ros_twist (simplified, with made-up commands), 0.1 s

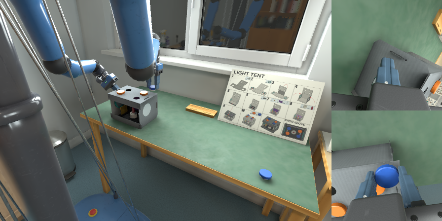R 498 18 194, -1 0 -100, 3 -100 0, 40. L 487 250 99, 25 -66 -71, 25 -66 71, 0. Base. Camera -240 -523 528, 75 47 -47, 53 -84 2

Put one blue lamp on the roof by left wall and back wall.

right_twist: {linear: {x: -0.051, y: 0.225, z: 0.010}, angular: {x: 0.00, y: 0.00, z: 0.00}}
right_gripper: {position: 0.001}
left_twist: {linear: {x: 0.000, y: 0.000, z: 0.000}, angular: {x: 0.00, y: 0.00, z: 0.00}}
left_gripper: {position: 0.000}
cmd_vel: {linear: {x: 0.000, y: 0.000}, angular: {z: 0.00}}
